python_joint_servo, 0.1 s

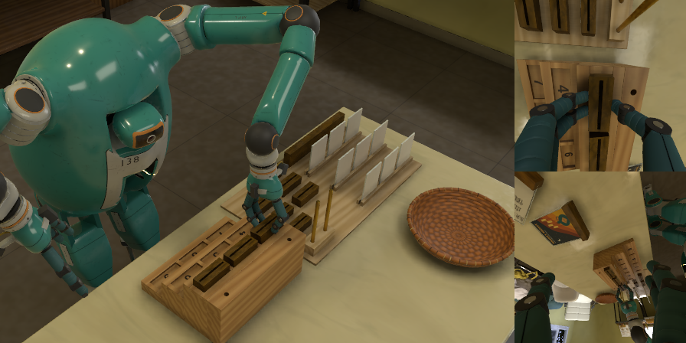R joints 72 120 -56 111 136 -70 -144, 379 -391 1094, 22 42 -88, -89 45 -1, 126, tips 0 -75 146, 12 74 147, -12 74 147. L joints 115 47 -107 105 -86 58 79, 470 80 903, 15 -1 -99, 99 -1 15, 27, tips 0 22 145, 12 -22 146, -12 -22 146. Torso joints 466. Base. Camera 1138 -867 2025, -46 62 -64, 77 63 5
right.servo_j([1.249, 2.086, -0.971, 1.932, 2.374, -1.214, -2.513])
right.gripper.move(0.126)
right.move_thumb(0.000, -0.075, 0.146)
right.move_index(0.012, 0.074, 0.147)
right.move_middle(-0.012, 0.074, 0.147)
left.servo_j([2.013, 0.814, -1.874, 1.836, -1.507, 1.018, 1.381])
left.gripper.move(0.027)
left.move_thumb(0.000, 0.022, 0.145)
left.move_index(0.012, -0.022, 0.146)
left.move_middle(-0.012, -0.022, 0.146)
torso.move(0.466)
base.move(0.000, 0.000, 0.000)

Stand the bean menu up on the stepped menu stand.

left.servo_j([2.015, 0.815, -1.873, 1.837, -1.506, 1.020, 1.381])
left.gripper.move(0.031)
left.move_thumb(0.000, 0.025, 0.145)
left.move_index(0.012, -0.025, 0.146)
left.move_middle(-0.012, -0.025, 0.146)
